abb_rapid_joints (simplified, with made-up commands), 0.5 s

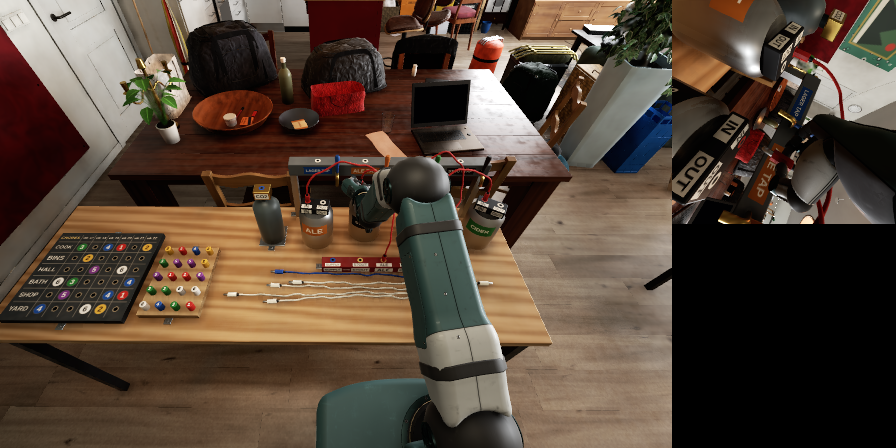R joints -8 58 92 -47 -77, 797 71 266, 82 -48 -32, 52 85 4, 2, tips 18 35 105, 19 58 107, 6 45 62. Torso joints 801. Base. Camera 18 172 949, 65 -1 -76, -1 -100 0
MoveAbsJ [-7.8,58.1,91.9,-46.9,-76.6], v10, fine, tool0;
g_MoveTo 1.9;
Set_thumb [18.2,34.7,105.3];
Set_index [18.7,58.1,107.5];
Set_middle [6.4,45.2,62.2];
Set_torso [800.9];
Set_base [0.0,0.0,0.0];

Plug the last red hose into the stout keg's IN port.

MoveAbsJ [-7.5,63.3,86.0,-47.1,-79.2], v60, fine, tool0;
g_MoveTo 0.0;
Set_thumb [20.1,50.7,96.9];
Set_index [22.2,41.6,97.0];
Set_middle [6.4,45.7,60.7];
